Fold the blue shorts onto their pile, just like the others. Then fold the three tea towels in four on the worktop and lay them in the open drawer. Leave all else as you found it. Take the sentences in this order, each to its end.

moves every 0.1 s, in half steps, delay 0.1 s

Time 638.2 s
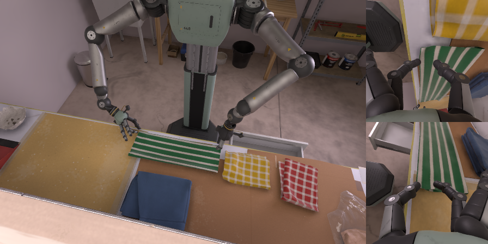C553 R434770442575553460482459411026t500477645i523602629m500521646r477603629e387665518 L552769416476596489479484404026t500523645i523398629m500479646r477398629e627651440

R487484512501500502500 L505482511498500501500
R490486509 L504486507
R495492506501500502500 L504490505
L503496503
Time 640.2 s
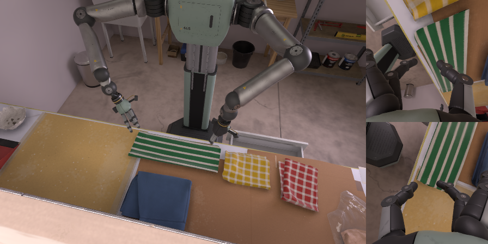C553 R436754444546586475523462410040t500471645i523602629m500528647r477603629e382644518 L543748412488599507437497423040t500530645i523398629m500472646r477398629e612636431

R526476495493480525500 L473482485499528496500
R530476495495480524500 L475484485495528497500
R533476492495480524500 L472484483493528498500
R536476489492480523500 L472486481493528498500
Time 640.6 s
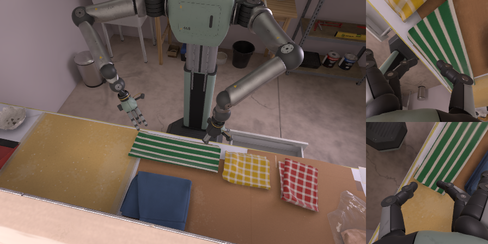C553 R441749442532592477543465417040t500471645i523602629m500528647r477603629e383641513 L537745408492599508422498438040t500530645i523398629m500472646r477398629e602632428

R543478490492480523500 L469486478494528495500
R545478489493480525500 L466486477494528495500
R546480486493480525500e531482428 L462488478493528498500
R550480485494480523500 L463488480493526498500
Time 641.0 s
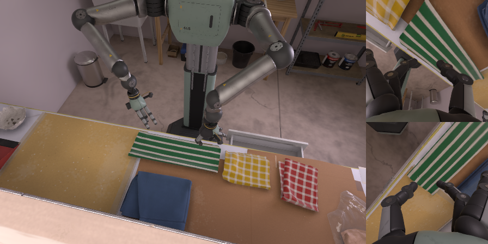C553 R450744439517595475563470428040t500471645i523602629m500528647r477603629e389637499 L529742402496600504409498458040t500530645i523398629m500472646r477398629e589629426

R554482486495480524500 L461488480493528498500
R554482486493480525500 L459488481493528498500
R556484486493480525500 L456490484493528498500
R558486483494480523500e573484416 L454490484495528497500
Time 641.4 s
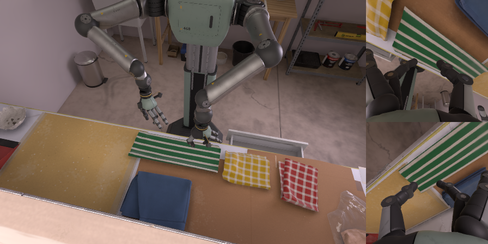C553 R460741436505596473576479438040t500471645i523602629m500528647r477603629e397635486 L520740398499600500403499476040t500530645i523398629m500472646r477398629e580628426

R559488483494476521500 L452492487495528497500
R562488484494474516500 L449492490494526500500
R568490482494474514500 L442492494494526500500
R570490482495474512500 L441492497494526500500
